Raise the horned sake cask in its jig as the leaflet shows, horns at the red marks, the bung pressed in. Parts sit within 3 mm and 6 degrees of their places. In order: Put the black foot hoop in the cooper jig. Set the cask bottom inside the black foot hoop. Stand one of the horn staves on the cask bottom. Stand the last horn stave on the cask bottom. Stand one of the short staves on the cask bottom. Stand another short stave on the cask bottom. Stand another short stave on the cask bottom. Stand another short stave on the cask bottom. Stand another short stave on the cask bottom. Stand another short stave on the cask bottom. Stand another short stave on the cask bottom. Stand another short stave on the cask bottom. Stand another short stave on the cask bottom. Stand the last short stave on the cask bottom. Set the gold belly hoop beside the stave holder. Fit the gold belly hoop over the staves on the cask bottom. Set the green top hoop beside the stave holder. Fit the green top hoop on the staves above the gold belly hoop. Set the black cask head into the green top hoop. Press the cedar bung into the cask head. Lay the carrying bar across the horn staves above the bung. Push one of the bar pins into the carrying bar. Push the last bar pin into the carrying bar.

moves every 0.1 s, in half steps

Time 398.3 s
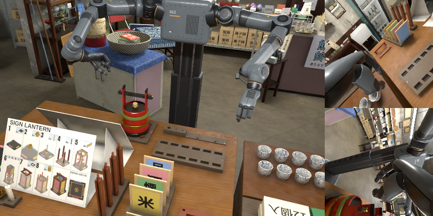C532 R430658592563576486550474583008t516529624i525564625m506544575r487541566e413587650 L595671506500600500546500589007t516470623i525437625m506456575r487460566e654589597

R539520459501504504500
R552528443501506507500
R557536440500502500500
R552538446500498490500
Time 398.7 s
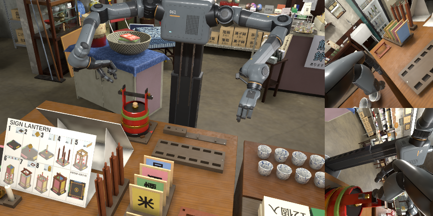C532 R441664580562577486551473582008t516529624i525564625m506544575r487541566e415593642 L595671506500600500546500589007t516470623i525437625m506456575r487460566e654589597

R541536465501496492500
R529532482e515518470
R518522494
R510512500
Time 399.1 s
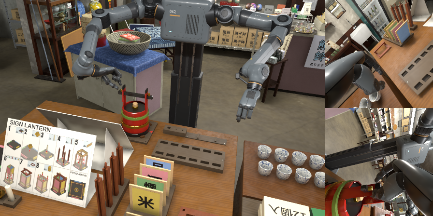C532 R447670576565575487549471582008t516529624i525564625m506544575r487541566e419598635 L595672506500600500546500589007t516470623i525437625m506456575r487460566e654589597

R507506502
hold
hold
hold
